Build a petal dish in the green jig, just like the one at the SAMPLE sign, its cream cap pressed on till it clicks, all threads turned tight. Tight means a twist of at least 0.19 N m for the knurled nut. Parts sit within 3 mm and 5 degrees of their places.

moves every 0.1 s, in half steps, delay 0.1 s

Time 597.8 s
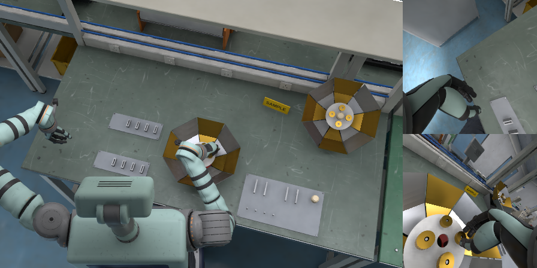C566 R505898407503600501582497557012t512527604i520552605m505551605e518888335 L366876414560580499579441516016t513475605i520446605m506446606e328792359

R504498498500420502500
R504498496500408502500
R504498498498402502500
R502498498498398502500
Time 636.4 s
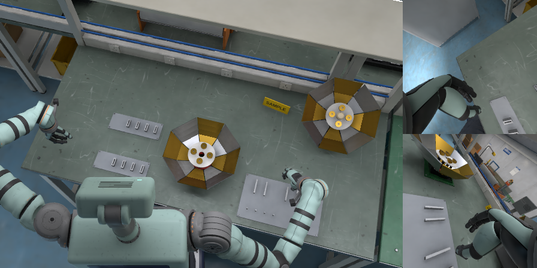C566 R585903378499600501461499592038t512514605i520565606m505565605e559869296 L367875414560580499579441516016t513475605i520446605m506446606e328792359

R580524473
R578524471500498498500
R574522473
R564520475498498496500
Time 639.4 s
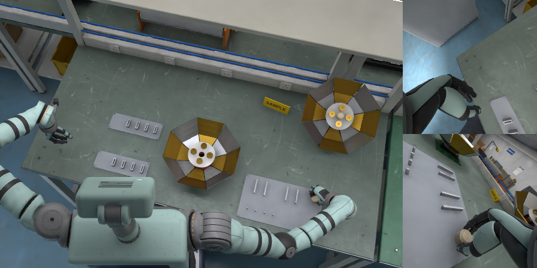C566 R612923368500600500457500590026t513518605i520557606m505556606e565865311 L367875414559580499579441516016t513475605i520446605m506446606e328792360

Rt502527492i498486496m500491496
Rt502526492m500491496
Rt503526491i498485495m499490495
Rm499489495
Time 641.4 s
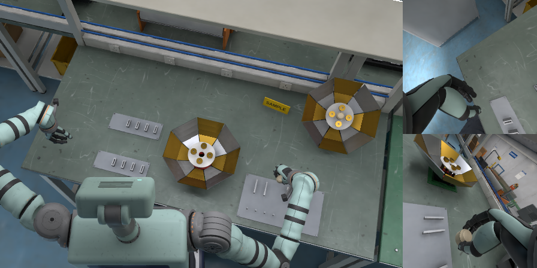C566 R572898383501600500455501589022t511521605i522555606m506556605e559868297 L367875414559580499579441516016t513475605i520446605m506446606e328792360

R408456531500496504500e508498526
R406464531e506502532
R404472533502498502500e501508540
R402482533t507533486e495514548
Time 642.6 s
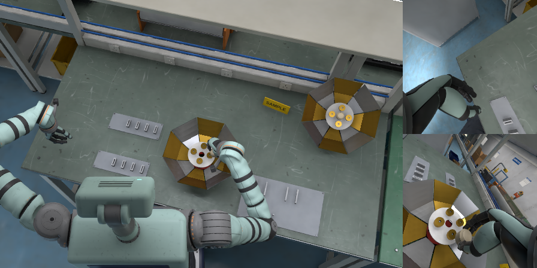C566 R507887406500600500451500587022t512521605i522555606m506556605e551876330 L367876414560580499579441516016t513475605i520446605m506446606e328792359

R464532510500498502500e466518504
R484532502
R498526498t507533486
R502512498
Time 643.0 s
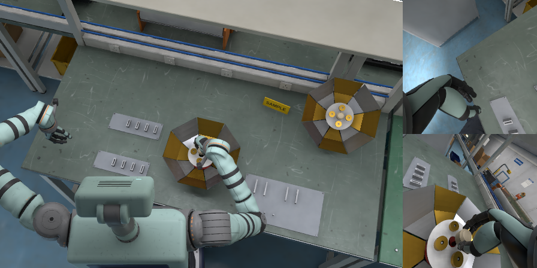C566 R497894410500600500450500586022t512521605i522555606m506556605e543880333 L366876414560580499579441516016t513475605i520446605m506446606e328792359

hold
hold
hold
hold
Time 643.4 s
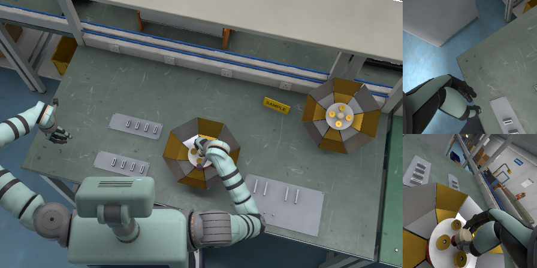C566 R497895410500600500450500586022t514521605i522555606m506556605e543880332 L367876414560580499579441516016t513475605i520446605m506446606e328792359

R502502500500500502500
R504508502498500504500
R502514500
R502520498
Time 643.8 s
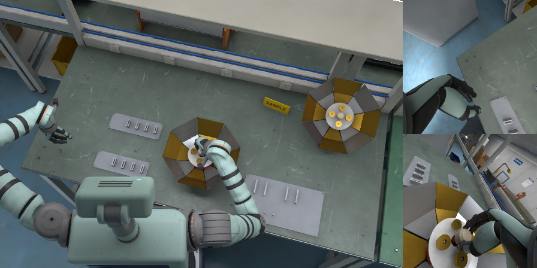C566 R497897410498600499450500586022t514521605i522555606m506556605e543881332 L367876414560580499579441516016t513475605i520446605m506446606e328792359

R500518498
R502512498
R502508498
R500508498
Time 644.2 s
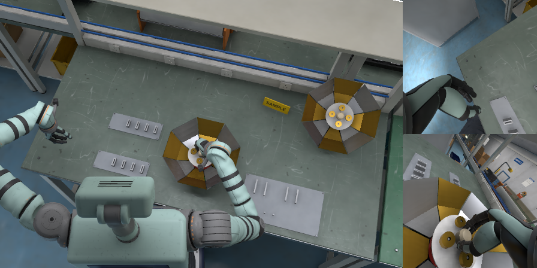C566 R497901410498600499450500586022t514521605i522555606m506555605e542881330 L367876414560580499579441516016t513475605i520446605m506446606e328792359

R500510498
R502512498
R502514500
hold
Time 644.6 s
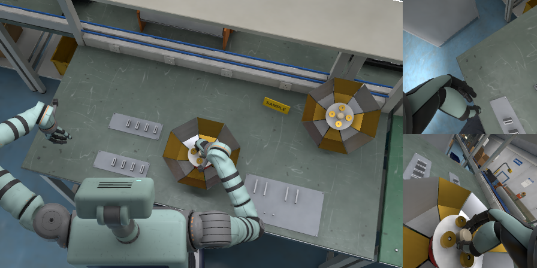C566 R497901410498600500450499586022t515521605i522555606m506555605e542882329 L366875414560580499579441516016t513475605i520446605m506446606e328792360

R502512498t502533486i496482493
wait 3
R502508500
R502506500
R504502498
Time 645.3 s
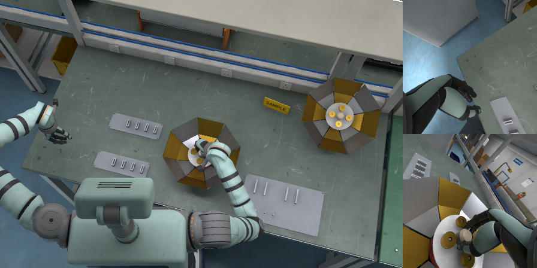C566 R497902410498600500450499586022t514521605i521555606m506555605e542882330 L366876414560580499579441516016t513475605i520446605m506446606e328792360

R504498498
R502496500
R502494500
hold
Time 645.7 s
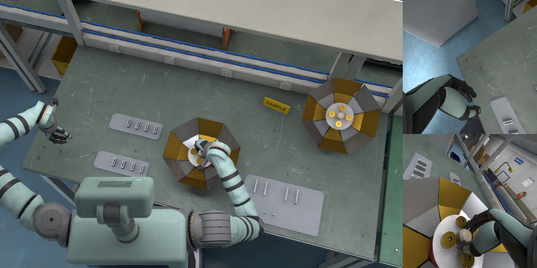C566 R497901410498600499450500586022t514521605i521555606m506555605e542881330 L366876414560580499579441516016t513475605i520446605m506446606e328792359

R502494498
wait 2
R502496498
R502500498t502525491i498486495m499489495
Rt500509498i499495499m499496499
Rt500499500i500501500m500501500
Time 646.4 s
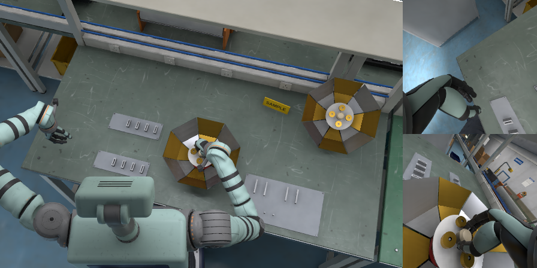C566 R497901410498600499450500586022t514521605i521556606m506556605e542881330 L366875414560580499579441516016t513475605i520446605m506446606e328792359

Rt500499500i500501500m500501500
Rt500498500i500502500m500502500
Rt500498500i500503500m500503500
Rt500496500i500505500m500505500
Rm500505500
R502496500t500498500i500504500m500505501
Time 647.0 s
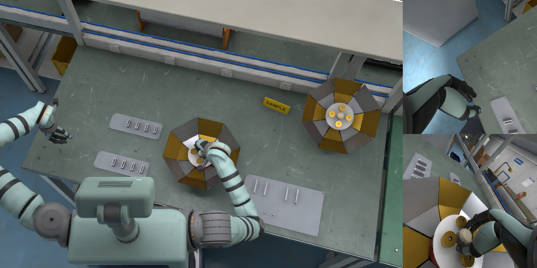C566 R497901410498600499450500586029t514517605i521559606m506558605e542881329 L367875414560580499579441516016t513475605i520446605m506446606e328792359

R500488500i500504500m500504501
R500478500
R502462500m500503500e504494516
R502450498t500501500i500499500m500499500e506490522
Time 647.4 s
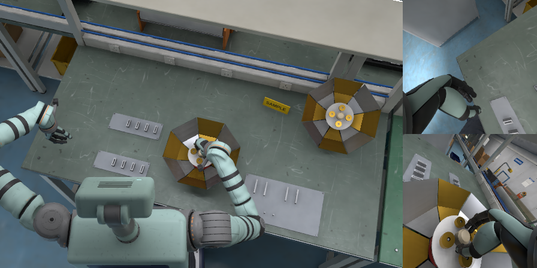C566 R497899410498600499450500586035t513515605i521563606m506562605e543881331 L367876414560580499579441516016t513475605i520446605m506446606e328792359

R500456498t500502500i500497500m499497500
R500470498t499502500
R500484498t499502500
hold
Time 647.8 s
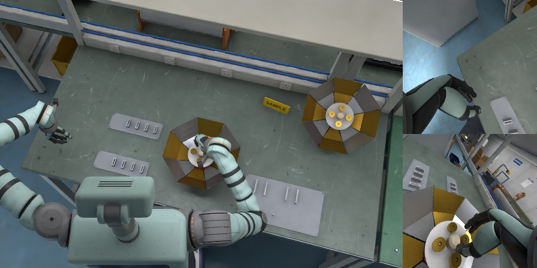C566 R497891410498600499450500586032t513517605i521561606m506561605e544879335 L367876414560580499579441516016t513475605i520446605m506446606e328792359

hold
hold
R504472496t500495500i499505500m500505500
R512450490t500490500i499511500m500511500
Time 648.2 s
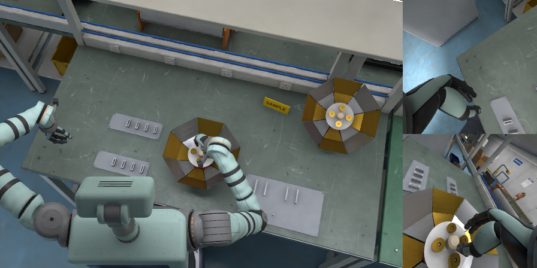C566 R497890410498600499450500586030t513518605i521561606m505560605e545879335 L367876414560580499579441516016t513475605i520446605m506446606e328792359

R536454470500504500500t500486500i500514500m500515500
R559468447500506500500e545484451
R575476435500506500500e545486425
R581480431500506500500e545480415
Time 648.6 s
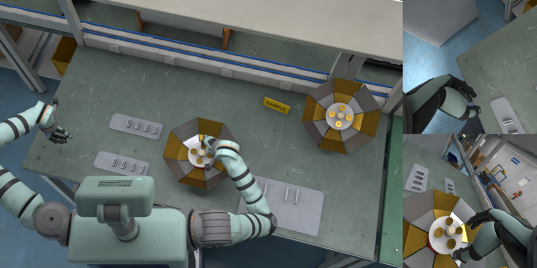C566 R507881402498600500452499588057t513505605i520574606m505575605e552874331 L367876414560580499579441516016t513475605i520446605m506446606e328792359

R581482429500508498500e541476409
R579484431498508498500e531474406
R579484433498508498500e521474404
R581484431500508498500e509474404
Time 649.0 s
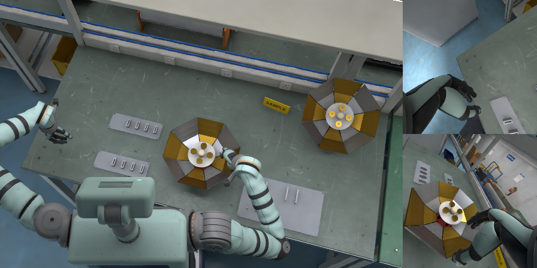C566 R524877387498600500457499590060t513503605i520575606m505576605e561870311 L367875414560580499579441516016t513475605i520446605m506446606e328792359

R581484431500506498500e501476406
R579484431498506498500e495474412
R577484435498508498500e489476422
R571486441498508498500e485480434
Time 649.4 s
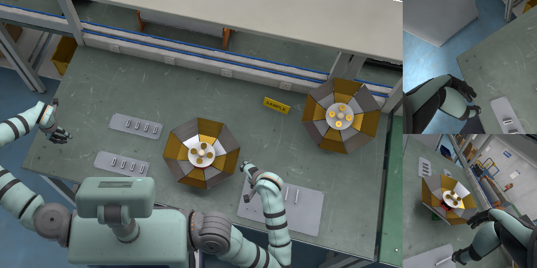C566 R542873372499600501462499593060t513503605i520575606m505576605e561864290 L367875414560580499579441516016t513475605i520446605m506446606e328792359

R551490455
R532492472500502498500
R516496486500502498500
hold
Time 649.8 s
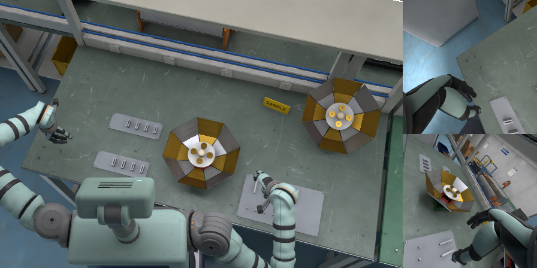C566 R552872364500600501465499594060t513503605i520575606m505576605e558861279 L367875414560580499579441516016t513475605i520446605m506446606e328792360

hold
hold
hold
hold
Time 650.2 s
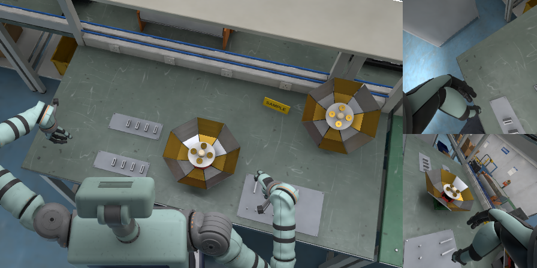C566 R552872364500600500465500594060t513503605i520575606m505576605e558861278 L367876414560580499579441516016t513475605i520446605m506446606e328792360

hold
hold
hold
hold
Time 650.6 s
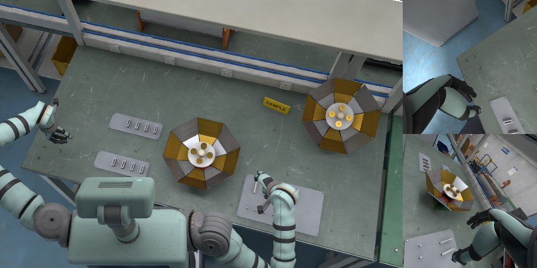C566 R552872364500600500465500594060t513503605i520575606m505576605e558861278 L367876414560580499579441516016t513475605i520446605m506446606e328792360

done
